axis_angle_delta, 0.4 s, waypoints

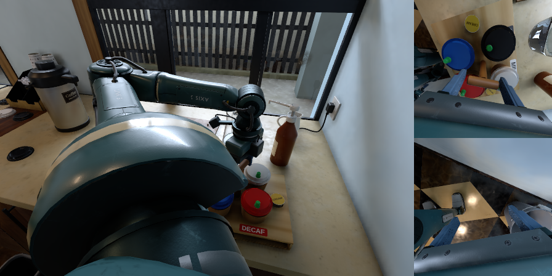R 91 -360 488, 0 -1 -100, 2 -100 1, 110. L 284 418 1018, 0 0 -100, 87 50 0, 73. Base. Head 70 36. Camera 59 82 1417, 28 76 -59, 94 -34 0

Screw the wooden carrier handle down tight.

right position: 0.0 0.0 0.0
left position: 0.0 0.0 0.0; gripper: 5.0
base: 0.0 0.0 0.0
